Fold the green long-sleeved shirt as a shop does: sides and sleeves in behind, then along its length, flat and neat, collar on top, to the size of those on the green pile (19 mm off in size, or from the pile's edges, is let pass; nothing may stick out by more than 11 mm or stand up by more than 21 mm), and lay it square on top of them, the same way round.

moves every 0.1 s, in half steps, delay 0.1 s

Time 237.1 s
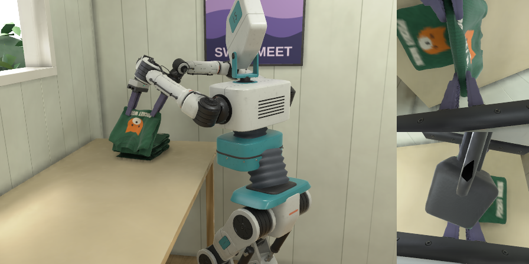C515 R446597697449586501532519593011e546548733 L415598708463593493468481407014e450540638

R508512520502500498500 L506512522
R506512520 L506512520502500500500
R506512520 L506512520502500500500
R506512518 L506512520
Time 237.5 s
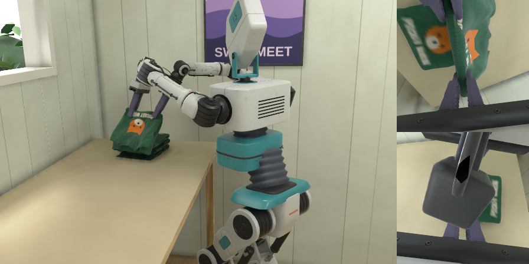C515 R447600702449586502532517593011e548549735 L417600712464593495468483407014e451542641

R506512518502500498500 L504514519502500500500
R506512520 L504514519
R506514520 L504514519502502498500
R506516518502502498500 L504514517504502499500
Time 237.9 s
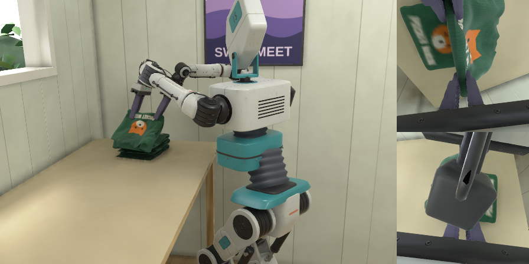C515 R449603707450586502532516593011e550551738 L418604717464593496468484407014e453544645

R507516516 L506516518
R505514515502500498500 L504514517502500500500
R504514517502500500500 L504514517502500500500
R505516515502500500500 L503516515
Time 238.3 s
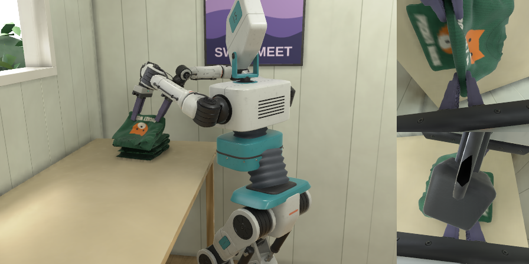C515 R450606710450587504533515593011e551552739 L419607721465594498467485407014e454547648

R505514513502500498500 L503516515502500498500
R505514515 L503514513504500499500
R503514515502502498500 L503514513
R503514513504500499500 L503514513
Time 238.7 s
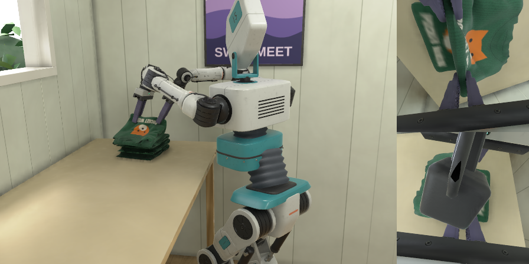C515 R451610713450587505533514594011e553554741 L420610724465594499468487406014e455549650

R504514511 L503514513502500498500
R504516511 L501514513
R504516511502502498500 L502516511504502501500
R504514511 L502516511504502501500
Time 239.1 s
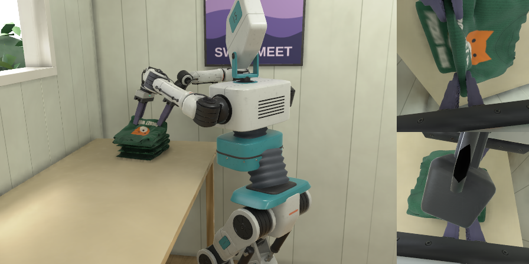C515 R451613716451587506533512594011e553556742 L421614727466594500468489406014e456551652

Le507500506
R502502502502500500500
hold
hold
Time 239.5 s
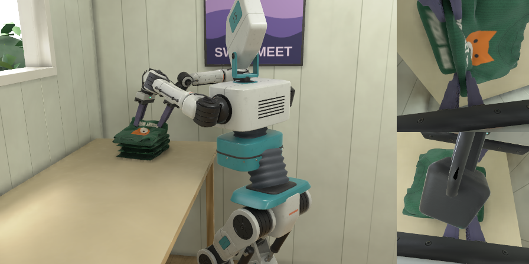C515 R452615717451587507533511594011e554556742 L421616728466594502467490406014e456552653

hold
L500500502
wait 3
L500500500
hold
hold
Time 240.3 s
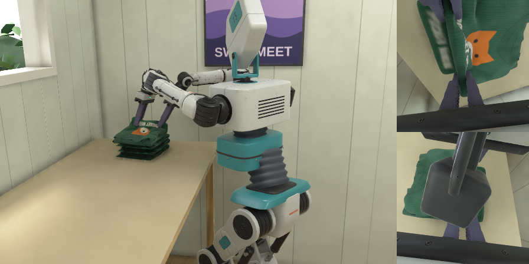C515 R452615717451587507533510594011e554556742 L421616728466594502467490406014e456552653

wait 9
R503502505 L501504506
R506506511500500498500 L503506513
R505508513 L505508515502500498500
R505508513 L505508513
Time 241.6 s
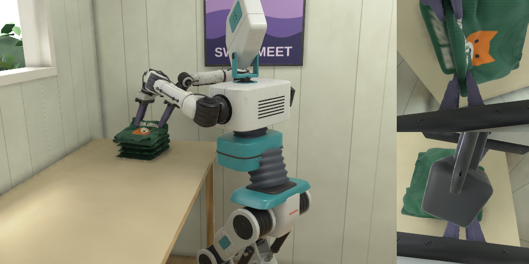C515 R452615718451587507533510594011e554557743 L421616729466594502467490406014e457553654

R506506510502500498500 L504508511
R506506510 L503506513
R504508509 L502506511502500500500
R503508507 L500508508
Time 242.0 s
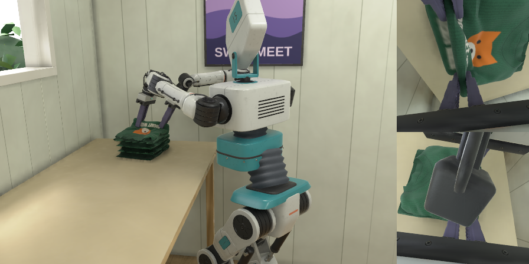C515 R453617721452587508532509594011e556557744 L423618732467594502467491406014e460555657

R503508507502502498500 L501510506
R503508507 L501508506
R503508505 L501508504
R503508505 L501508504
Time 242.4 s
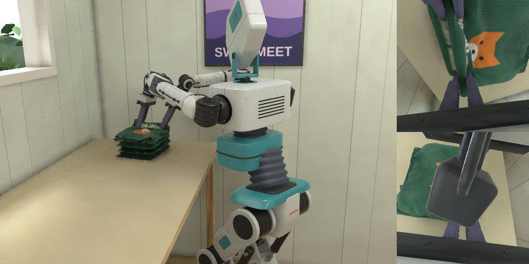C515 R454619722452587509533509594011e556558744 L423620733467594503467491406014e460557658

R501508504 L499508504
R502510502 L499508504
R502510502 L499510504
R502510502 L500510502
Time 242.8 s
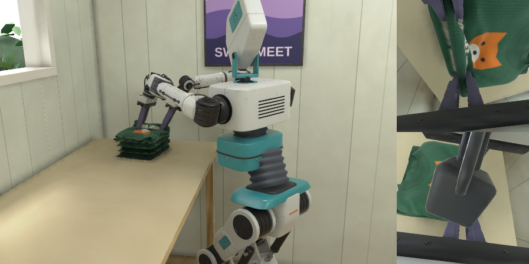C515 R454620723452587509533509594011e556559745 L423621734466594503467491406014e461558658

R502510500 L500508502
hold
hold
hold
hold
hold
R500508500
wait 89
R500502502500500500500 L500502502
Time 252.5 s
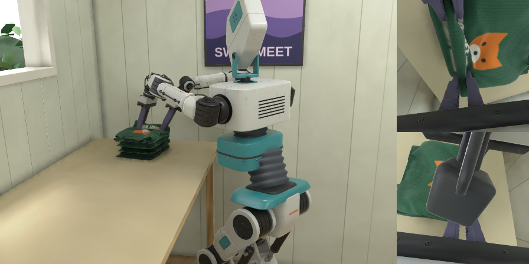C515 R454621723452587509533509594012e556559745 L423621734466594503467491406014e461558658

hold
R500504500
hold
R500500500500500500500 L500500500
hold
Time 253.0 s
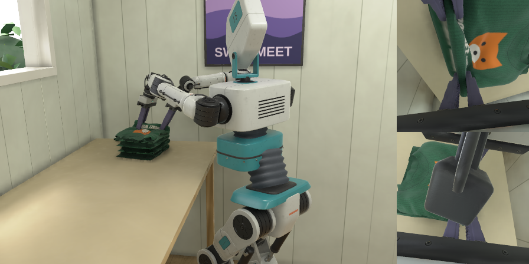C515 R454620723451587508533510594011e557559745 L423621734466594503467491406014e461558659

hold
R500504502 L500504502
hold
R500500500 L500500500
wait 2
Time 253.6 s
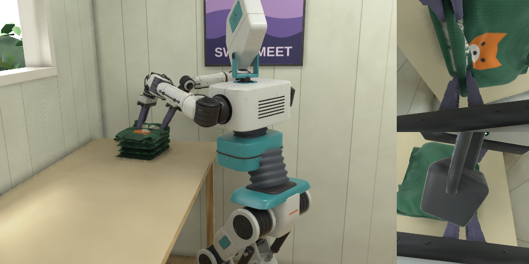C515 R454620723451587508533510594011e557559745 L423621734466594503467491406014e461557658

hold
R500502502500500500510 L500502502500500500510
hold
R500502502500500500509 L500502502500500500509
R502506502502500498500 L500506502
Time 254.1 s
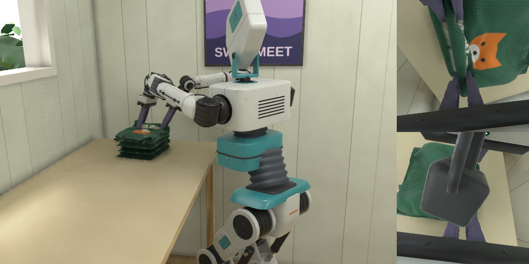C515 R454620723451587508533510594011e557559745 L423621734466594502468491406022e461558658

R503510503503500497510 L499510504500500498506
R503508503 L501508506
R503506507500500498516 L502506509500500500515
R504506511 L504504511
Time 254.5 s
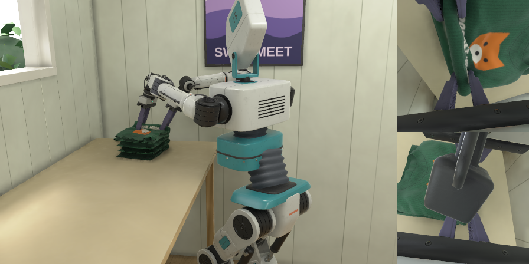C515 R454621724452587508533509594021e557559745 L423622734467594503468491406025e462559659

R505504513500500500519 L503502513500500500508
R503502513 L503502513
R503502513500500500508 L503502513500500500507
R503502513 L503502513
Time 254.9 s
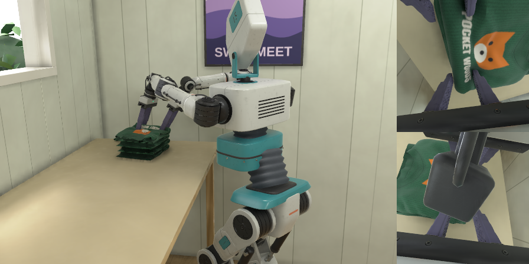C515 R455621726452587508532509594046e558560746 L424622737467594502467491406047e466561663

R504502511500500500508 L504502511502500500508
R502502509 L502502509
R501502506 L501500506
L501502504
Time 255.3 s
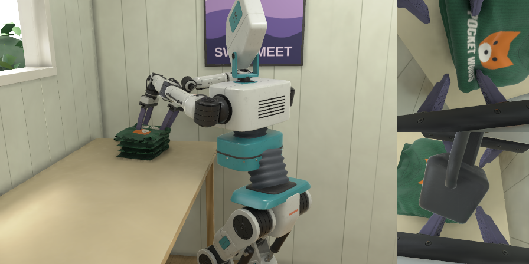C515 R456622728452587508533509594062e560560747 L425622739467594503468492406062e471563666

hold
hold
hold
hold
L500502502500500500500
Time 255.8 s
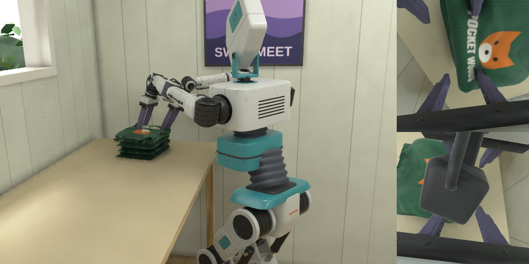C515 R456622729452587508533509594062e560560747 L425622739467594503468492406062e472564667

hold
hold
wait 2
R503500505
R504500509
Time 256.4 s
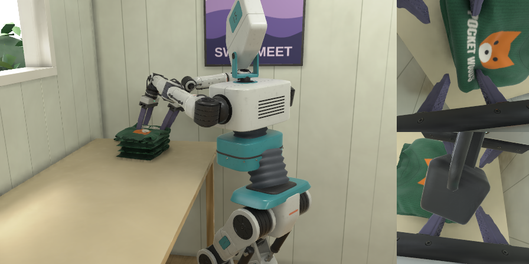C515 R456622729452587508533509594062e560560747 L425623739467594503468491406062e473564667

R502502511
R502502509
R502502509
R502500509
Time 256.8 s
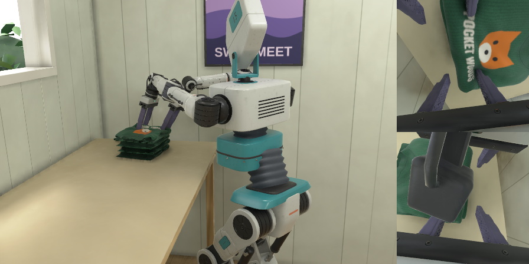C515 R457621731452587508533509594062e561561748 L425623739467594503468491406062e473564667

hold
R501502504
R501502504
R501502504
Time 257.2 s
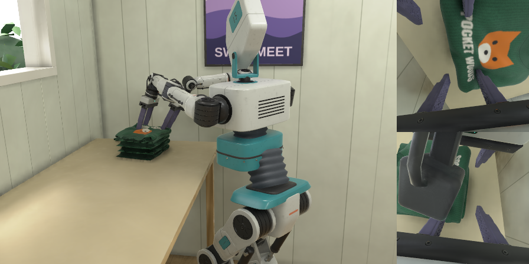C515 R457621732452587508533509594062e562561748 L425623739467594503468491406062e473564667

hold
hold
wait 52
R500488500 L500488502502500500500
R500476500502500498500 L500474502503500503500
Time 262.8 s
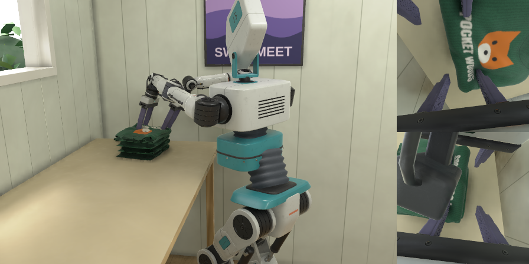C515 R457621732452587508533509594062e562561748 L425623739467594503468491406062e473564667

R500470498 L498468500503500503500
R499470496502500500500 L497470497503500503500
R498472498 L497474495503500503500
R499474496502500498500 L499474496
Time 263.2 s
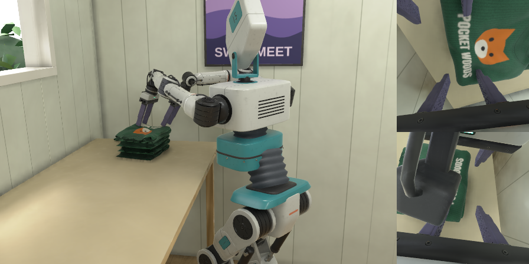C515 R457616732452587510533508594062e562558747 L425616739465594505468493406062e468559664

R501476494 L499476496503500503500
R502476492 L497478495
R498478489 L494480490502500500500
R499480485500500498497 L491480486502500498497
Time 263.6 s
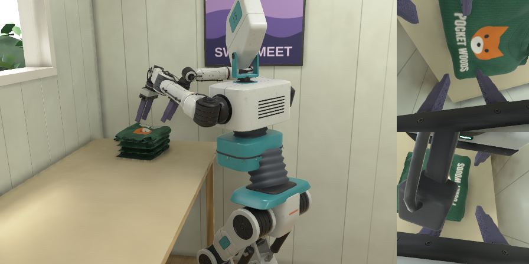C515 R457610731453587510533507594062e561555746 L424611738463593507468494406062e465555660

R499480477 L482480480
R496478471498500498500 L476482477501500496500e479482475
R497482469 L473482474503500497496e474480470
R495484466498500498497 L467484471502500498497e472484467
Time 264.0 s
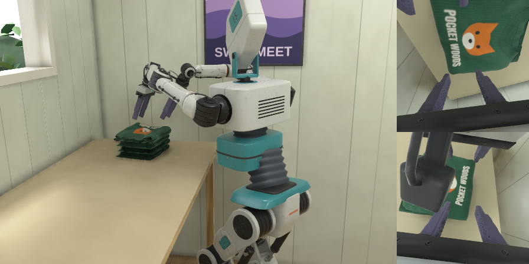C515 R457606727453588511533506594059e559552744 L421607735464593508468496405061e460551655

R495488464 L467490471
R497490467500500498500 L469494473500500498500
R498494469498500498500 L471498475
R498496471499500496497 L470500477500500498497
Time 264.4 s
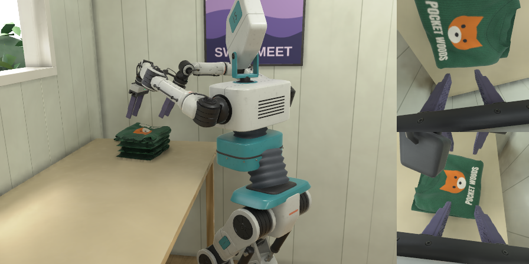C515 R456603719455589510533506594056e555549741 L415604729465593510468498405056e454548648

R500496473499500496500 L472500478500500498500
R500496471499500496500 L473500476500500498500
R500498471499500496500 L470500477500500498500
R498498471499500496497 L468502477500500498497
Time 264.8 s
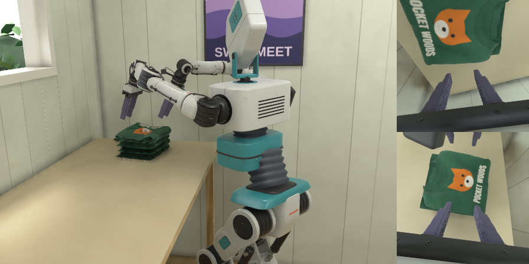C515 R456601712458590509533506594053e552548738 L407604723467594510467499405053e450548644

R498498473497500495500 L468502477500500498500
R500500473 L468502477500500498500
R502500472499498496500 L468502477500500498500
R502500474499498496500 L470502479500500498500
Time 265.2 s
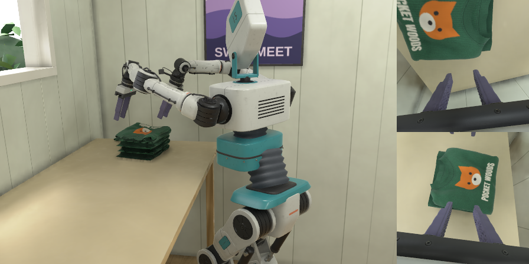C515 R456601706461592508534506594050e549547735 L400604717468594511467500406050e447549640

R499500484498500498500 L480500488e499496496
hold
hold
hold
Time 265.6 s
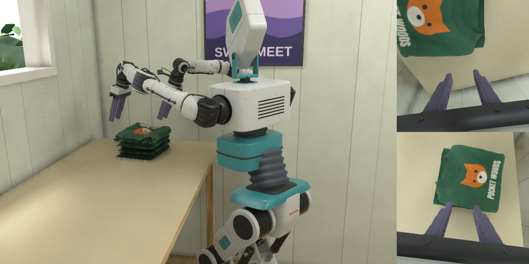C515 R456601702463593507533506594050e547546733 L396604715469594511467500406050e446549638

R514510511501500494500 L496514499
R530522521500500490500 L494528501
R536528524499498487500 L491532502
R532530523499498487500 L493530503
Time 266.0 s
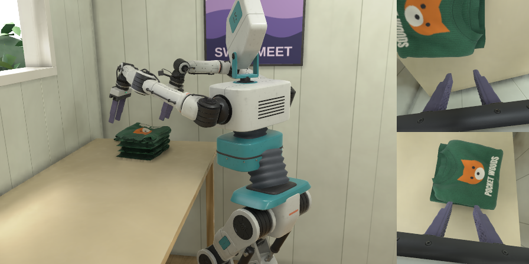C515 R459603704466594507533505594050e548547734 L395607715469594511467500405050e445551638

R526530520501500488500 L496530501
R521532519501500486500 L496530501498500500500
R515540517500500490500 L498530502
R511546515500500492500 L502532502
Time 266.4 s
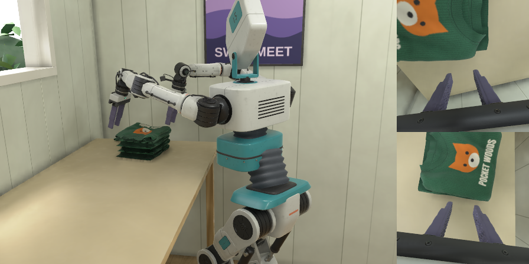C515 R465610709476597507533502594050e549550737 L394614715469595510467500405050e444554639

R509550514499500494500e501516506 L500532500
R508550512499500494500 L500532498
R508540512499500494500 L500526498
R505528507499500494500 L500516500
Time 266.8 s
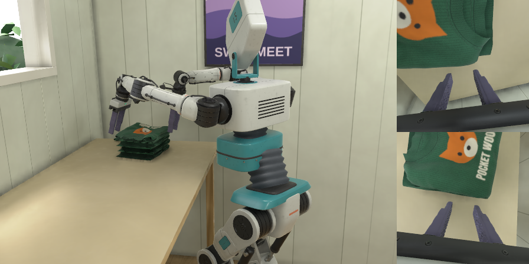C515 R467621712481598506533501594050e549554738 L394621715469595510467499406050e443558639

R501514504 L500508500
R500504502 L502502498
R497500503 L504500499
R495500503 L507500497
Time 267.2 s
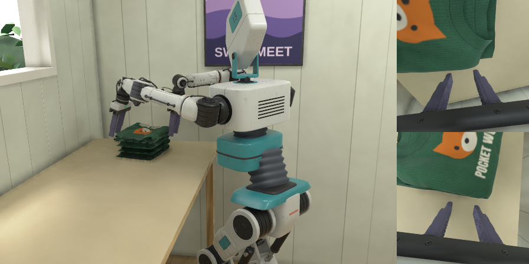C515 R468625713484599506533500594050e548556738 L394624715469595510467499405050e443558638

R493500503 L509500496
R493500503 L511500496
R493500503 L511500496
R491500502 L511500496e498490491
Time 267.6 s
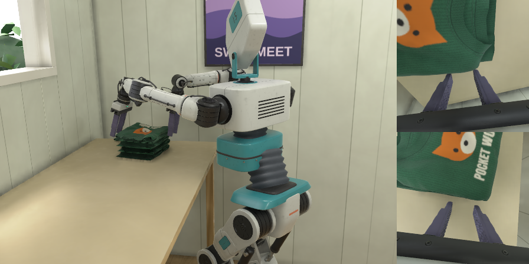C515 R467625714484598506533500594050e548556738 L396624714469595510467499406050e442558637

R491500502 L513498495e498486489
R491500502 L513498495
R491500502 L513500497
R491500502 L513500497
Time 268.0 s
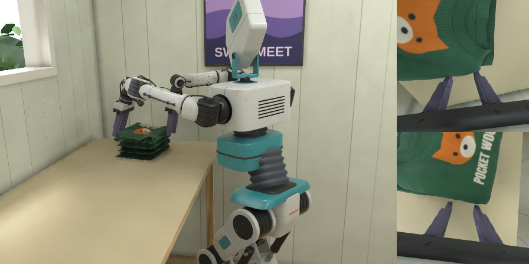C515 R465625715484599506533500594050e546557737 L399624713469595510467499405050e441556634

R493500503 L513500497
R494500501 L511500496
R494500501 L509500496
R494500501 L507500495
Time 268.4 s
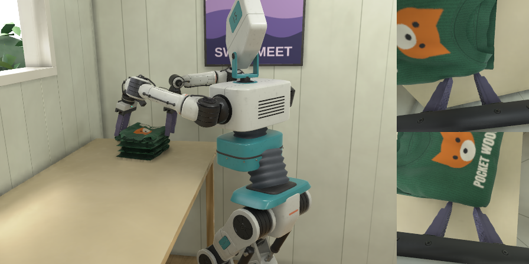C515 R463625715484599506533500594050e545557736 L402623712469595510467499405050e441555633

R496500501 L507502497
hold
hold
L500500500
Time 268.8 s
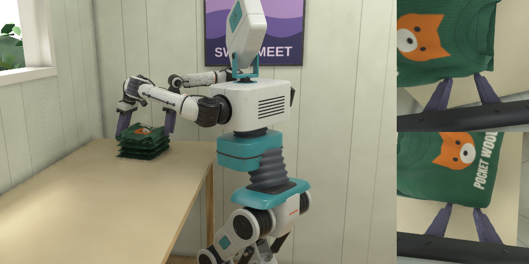C515 R462625715484598506533500594050e544557735 L403624712469595510467499405050e440554632

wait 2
L500500502
R502498498 L496500501
R507498497 L493500503
R509498498 L489498504
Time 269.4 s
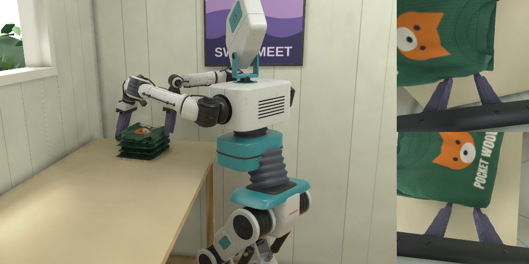C515 R463625715484598506533500594050e545557735 L402624712469595510467499405050e440555632

R511498496 L487498505
R513498495 L483498504
R515498495 L480496506
R515496495 L482496506
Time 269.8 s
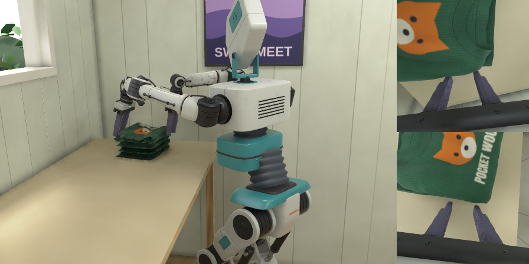C515 R465624714483598506533500594050e546556737 L399623713469595510467499405050e441556634

R511498496 L489498506
hold
hold
hold
hold
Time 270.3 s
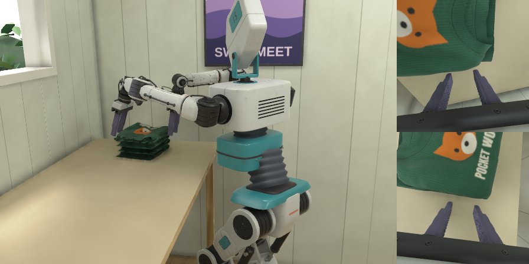C515 R467624713484598506533500594050e548556738 L397623714469595510467499405050e442557636

R500498500500500500503 L500498500
R502490498502500502500 L502484500
R505480497501500504505 L502468500502500500500
R507476497501500504500 L503464503
R505478497502500502500 L506470501
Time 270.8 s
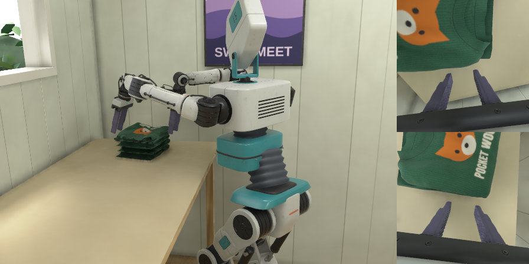C515 R468621713481598506533500594055e549555738 L397618714469594511467500405050e442555636

R505480497502500502503 L508480502
R503480497501500504505 L508486500
R501480496501500504500 L513492499
R501480496501498504504 L519498496
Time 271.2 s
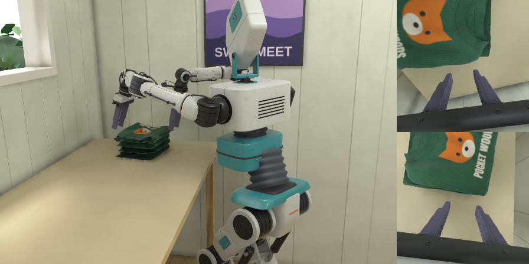C515 R469616712479597508533500594060e551552739 L399614714469594511467500405050e443553636

R498482498501498504500 L524500495e497486485
R497482497501500506504 L526500495
R495480495501500506500 L523500497
R495480495501500504504 L517502497
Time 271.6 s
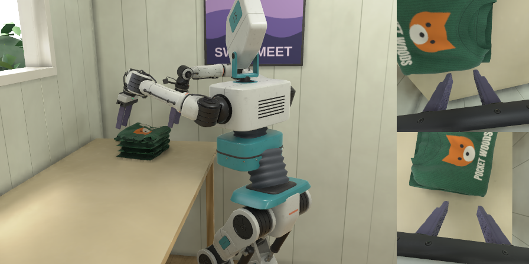C515 R468612712475596508532500595068e553550739 L404614713469594511467500406050e442550633

R493480496501500504500 L509504498
R493480496501500506503 L502508498
R493480494501502506500 L500514500
R493480494501500506504 L500520500
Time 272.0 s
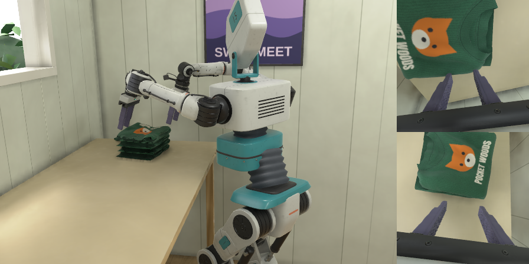C515 R467607711471595509533501595075e553548739 L406615713469594511467500405050e442550632

R493482494501500506500 L500522500
R493484494501500506504 L500520502
R493484494 L500516502
R493486496501500504504 L500510500
